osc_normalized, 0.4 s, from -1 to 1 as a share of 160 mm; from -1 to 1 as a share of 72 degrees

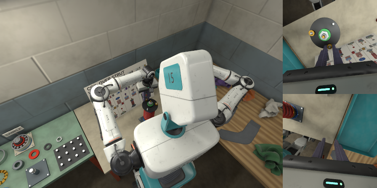R 372 -349 1027, 0 0 -100, 36 -93 0, 36. L 415 -55 1025, 0 0 -100, 6 100 0, 19. Base. Camera -102 238 1856, 54 -27 -80, -42 -91 2

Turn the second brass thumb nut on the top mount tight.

[0.000, 0.000, 0.000, 0.000, 0.000, 0.000, 0.44, -0.020, -0.028, -0.001, -0.004, -0.005, -0.645, 0.86, 0.000, 0.000, 0.000]
